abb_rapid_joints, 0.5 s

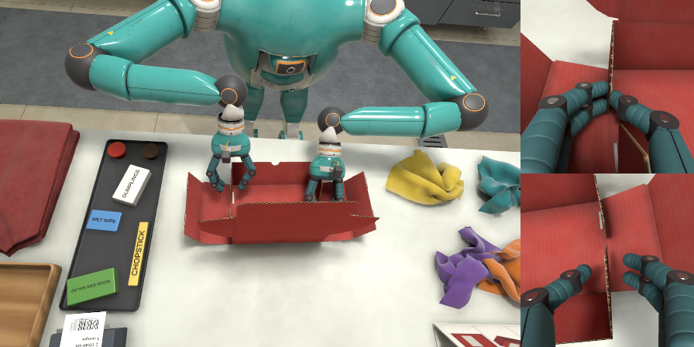R joints 106 68 -67 132 -119 87 0, 514 -135 65, 54 3 -84, -1 -100 -4, 34, tips 0 -26 146, 12 25 147, -12 25 147. L joints 105 59 -86 130 -158 88 14, 565 105 31, 83 -1 -55, -1 -100 1, 0, tips 0 8 145, 12 -6 146, -12 -6 147. Torso joints 350. Base. Camera 807 -104 742, -44 6 -90, -2 100 7
T_ROB_R: MoveAbsJ [105.7,68.1,-67.3,131.6,-119.5,87.2,0.0], vmax, fine, tool0;
T_ROB_R: g_MoveTo 34.3;
T_ROB_R: Set_thumb [0.0,-26.3,145.5];
T_ROB_R: Set_index [11.5,25.2,146.7];
T_ROB_R: Set_middle [-11.5,25.0,146.9];
T_ROB_L: MoveAbsJ [105.0,58.9,-86.0,130.0,-158.4,87.5,13.9], vmax, fine, tool0;
T_ROB_L: g_MoveTo 0.0;
T_ROB_L: Set_thumb [0.0,8.4,144.9];
T_ROB_L: Set_index [11.5,-5.5,145.5];
T_ROB_L: Set_middle [-11.5,-5.5,146.6];
Set_torso [350.4];
Set_base [0.0,0.0,0.0];

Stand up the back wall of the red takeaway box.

T_ROB_R: MoveAbsJ [105.7,68.0,-67.3,131.7,-119.4,87.4,0.1], vmax, fine, tool0;
T_ROB_R: g_MoveTo 16.5;
T_ROB_R: Set_thumb [0.0,-17.2,145.5];
T_ROB_R: Set_index [11.5,16.4,146.7];
T_ROB_R: Set_middle [-11.5,14.4,146.9];
T_ROB_L: MoveAbsJ [104.8,58.8,-86.4,129.8,-159.3,87.6,14.0], vmax, fine, tool0;
T_ROB_L: Set_thumb [0.0,-8.1,136.4];
T_ROB_L: Set_index [11.5,5.5,140.5];
T_ROB_L: Set_middle [-11.5,10.5,139.1];
Set_base [0.0,-0.1,0.0];
